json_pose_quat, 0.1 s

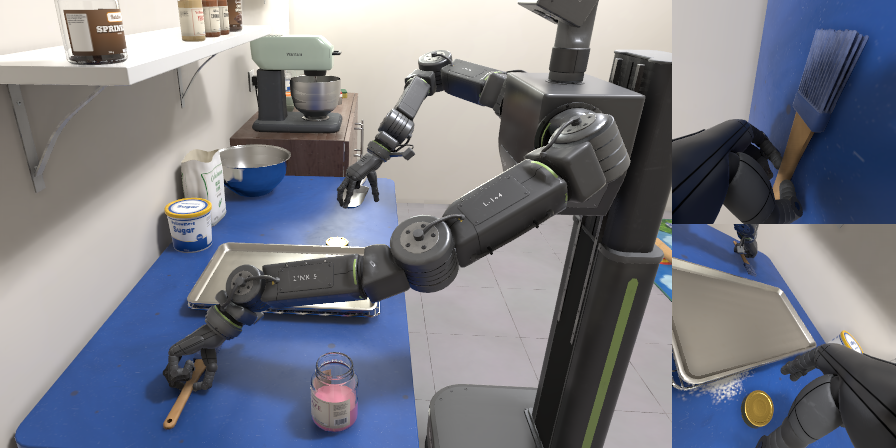R 438 -161 131, 3 0 -100, 87 49 2, 80, tips 13 -7 104, 20 84 106, 5 86 105, -8 34 55, -18 33 49. L 704 386 -1, 1 57 -82, -100 1 0, 5, tips 14 -27 89, 15 -53 90, 5 -36 60, -8 -34 53, -18 -33 49. Camera 414 1000 599, 7 -91 -42, -100 -7 0
{"right": {"position": [0.438, -0.161, 0.131], "rotation": [0.011, 0.504, 0.863, 0.006], "gripper": 0.080, "thumb": [0.013, -0.007, 0.104], "index": [0.020, 0.084, 0.106], "middle": [0.005, 0.086, 0.105], "ring": [-0.008, 0.034, 0.055], "little": [-0.018, 0.033, 0.049]}, "left": {"position": [0.704, 0.386, -0.001], "rotation": [0.214, -0.670, 0.679, 0.211], "gripper": 0.005, "thumb": [0.014, -0.027, 0.089], "index": [0.015, -0.053, 0.090], "middle": [0.005, -0.036, 0.060], "ring": [-0.008, -0.034, 0.053], "little": [-0.018, -0.033, 0.049]}}

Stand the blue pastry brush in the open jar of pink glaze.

{"right": {"position": [0.439, -0.161, 0.131], "gripper": 0.079, "thumb": [0.013, -0.007, 0.105], "index": [0.020, 0.086, 0.105]}, "left": {"position": [0.703, 0.387, -0.001], "rotation": [0.213, -0.669, 0.680, 0.213], "gripper": 0.000, "thumb": [0.015, -0.030, 0.088], "index": [0.016, -0.049, 0.090], "middle": [0.005, -0.037, 0.057], "ring": [-0.008, -0.034, 0.051], "little": [-0.017, -0.033, 0.047]}}
